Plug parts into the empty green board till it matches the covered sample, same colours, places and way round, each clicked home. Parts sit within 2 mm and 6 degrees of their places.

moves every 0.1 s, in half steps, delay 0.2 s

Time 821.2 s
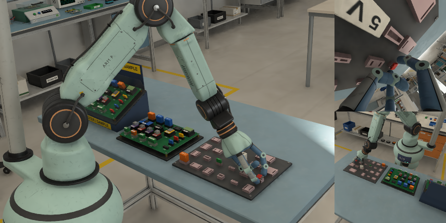C525 R552684507544582464566443451036t500529602i521512647m479513647e487554524

Rt500500501i498498501m502498501
Rt500500501i498498501m503498500
Ri496498499m504498499
Ri496498499m505498499
Rt500500499i496498499m504498499
Ri496498499m504498499
Ri496499499m505498498
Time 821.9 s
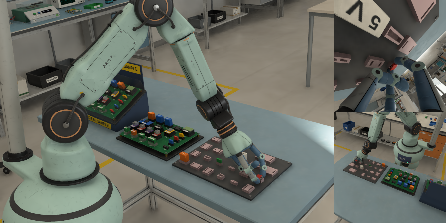C525 R552684507544582464566443451028t500529602i517509648m484509648e487554524

Ri495499499m506498498
Rt500500501m506498498
R500498500i494500499m507499498
R500496500i493500497m507499497
R500492500
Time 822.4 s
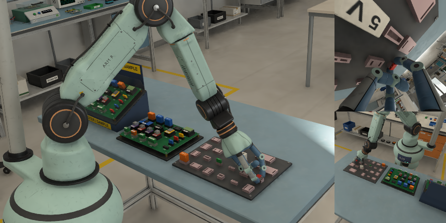C525 R552684507544582464566443451027t500529603i517509648m485508648e487554524

R500488500
R500484500
R500482500
R500486500
R500490500
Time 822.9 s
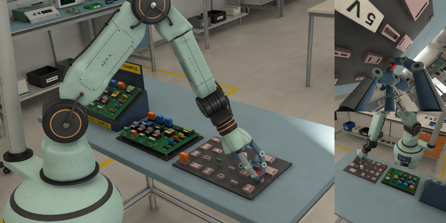C525 R552681507544582464566443451027t500529603i516509648m486507647e485551523

hold
hold
hold
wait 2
R500492500
R500482500
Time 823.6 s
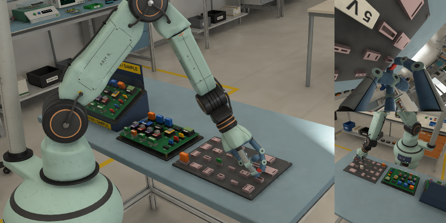C525 R552679507544582464566443451027t500529603i516509648m486507647e484551523

R497474500499498504500
R496470499495494511500
R496476499488488519500
R494488497485484527500
R491496497481478537500
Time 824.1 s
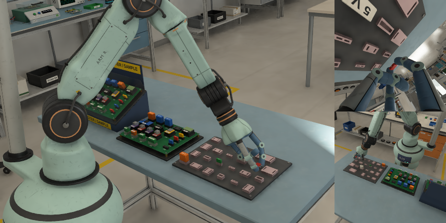C525 R551673506540584463572446456027t500529603i516510648m486507647e480547522

R487498496479472546500
R484500499480470550500
R484502499481468553500
R487502499483468553500
R487502496488468554500
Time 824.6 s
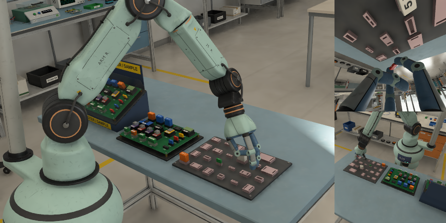C525 R547673506514588455596477485026t500529603i516510648m486507647e484550523

R487502496490468554500
R487502496492468555500
R487502496493470557500
R487502496496470557500
R487502496499470557500
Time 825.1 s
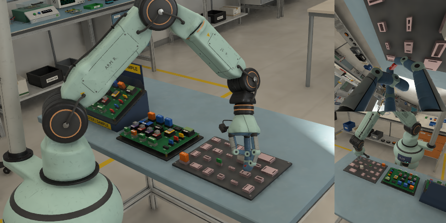C525 R542673505484583447595527515027t500529603i516510648m486507647e492559524

R484502496502472557500
R484502496503474558500
R487502496505476556500
R490504496506480549500
R489506498507484542500
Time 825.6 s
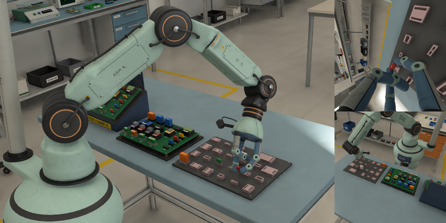C525 R538672504457569442561569538027t500529603i516510648m486507647e500572526

R490516499505488532500
R496524499502492521500
R499526499502496510500
R499520499
R499510499500500500500
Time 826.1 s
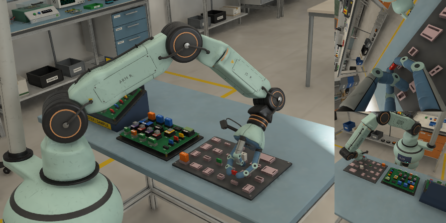C525 R536677503446559440537581546027t500529603i516510648m486507647e505582527

hold
hold
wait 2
R500504500503500503500
R501508501
R500508500501500501500
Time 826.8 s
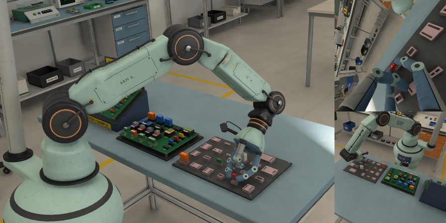C525 R535678503446559440537581546027t500529603i516510648m486507647e506583527

R500506500
R500504500
R500504500
hold
R497500500
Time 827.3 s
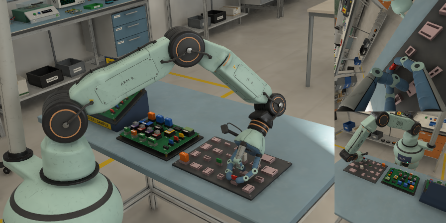C525 R536680503445559441536580547027t500529603i516510648m486507647e506584526

R499500501
R501502501
hold
hold
hold
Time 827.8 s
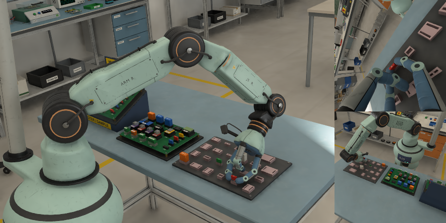C525 R535680503445559441536580547027t500529603i516510648m486507647e507585527

hold
hold
R500502500
hold
R500500500
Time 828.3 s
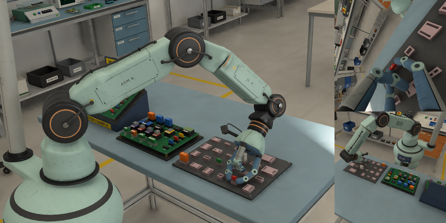C525 R535680503445559441536580547027t500529603i516510648m486507647e507585527

hold
hold
Ri503501500m497501500
Rt500500499
Ri502502500m498502500
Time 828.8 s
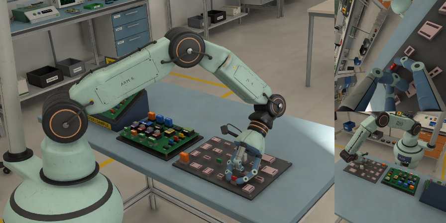C525 R535680503445559441536580547027t500529603i517510648m485507647e507585527

Ri502502500m498502500
Ri502502499
Rt500500501i503501500m498502500
Ri503501500m498502500
Ri502501499m498502499
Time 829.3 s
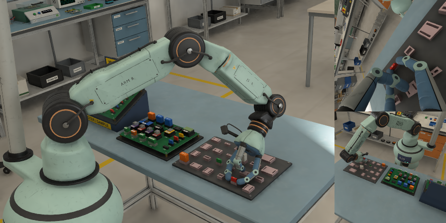C525 R535680503445559441536580547033t500529602i521512647m482510647e507585527

Rt500500499m498502499
Rm497502500
Rm497502500
Rt500500501
hold
R500496500
R500492500
R500484500t500500499
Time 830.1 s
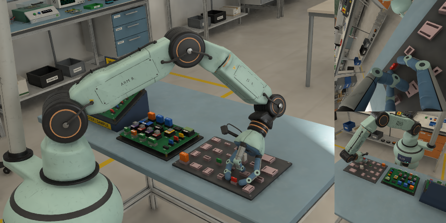C525 R535680503445559441536580547038t500529603i522513646m477513646e506584527

R500476500
R500468500
R500466500
R500472500
R500480500
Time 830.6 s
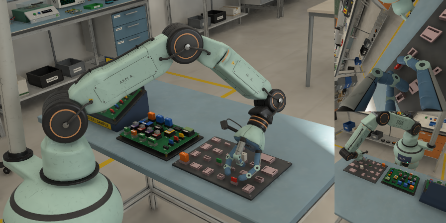C525 R535674503446560441536580547038t500529602i522513646m477513646e505580526

R500488500
hold
hold
hold
R500494500
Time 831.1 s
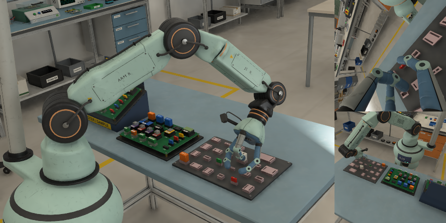C525 R535670503445559441536580547038t500529602i522513646m477513646e504578526

R500486500
R500486500506500497500
R500490500510500493500
R500494497516500485500
R499496499525498479500
R497496497532498472500
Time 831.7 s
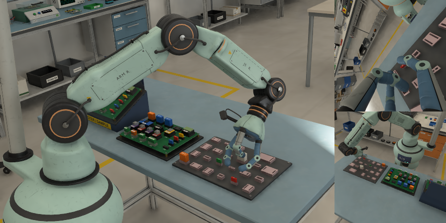C525 R536668503448564444539576551038t500529602i522513646m477513646e501571524

R497496497536498468500
R497494497539498468500
R498496496539500468500
R498496496540500466500
R497498497539498468500
